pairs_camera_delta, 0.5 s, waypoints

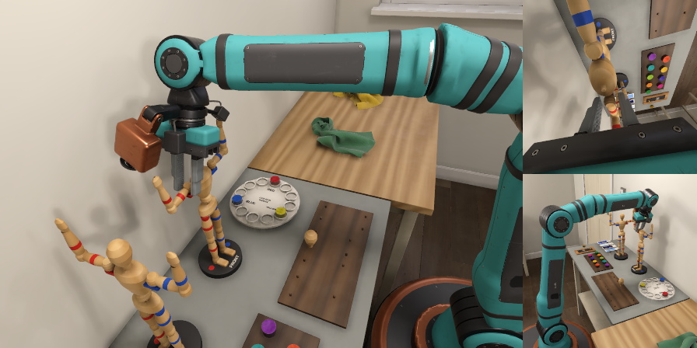R -142 23 606, -8 93 35, 90 22 -37, 29. Camera 679, -7 -77 -63

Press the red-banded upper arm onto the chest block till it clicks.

position x=+2 y=-13 z=-7 rotation rx=+0.4 ry=+0.2 rz=-0.2
